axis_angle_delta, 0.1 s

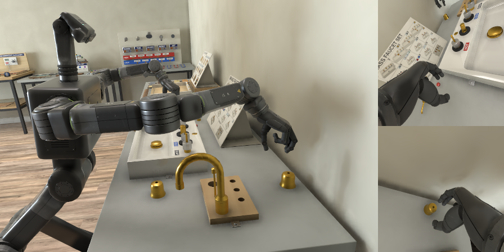R 715 -204 135, 0 0 -100, 94 -34 0, 50, tips 15 14 124, 24 79 125, 6 79 125, -10 40 66, -21 39 60. L 387 445 150, 0 -1 -100, -73 68 -1, 49, tips 15 -15 124, 24 -79 126, 6 -79 125, -10 -40 66, -21 -39 59. Base. Camera 367 -1003 519, 7 94 -33, 99 -10 -6

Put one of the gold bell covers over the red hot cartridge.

right position: 2.9 -1.5 -2.5; rotation: -0.09 -0.25 -0.96 1.8; thumb: 0.0 0.0 0.0; index: 0.0 0.0 0.0; middle: 0.0 0.0 0.0; ring: 0.0 0.0 0.0; little: 0.0 0.0 0.0
left position: 0.0 0.0 0.0; thumb: 0.0 0.0 0.0; index: 0.0 0.0 0.0; middle: 0.0 0.0 0.0; ring: 0.0 0.0 0.0; little: 0.0 0.0 -0.1
base: 0.0 0.0 0.0
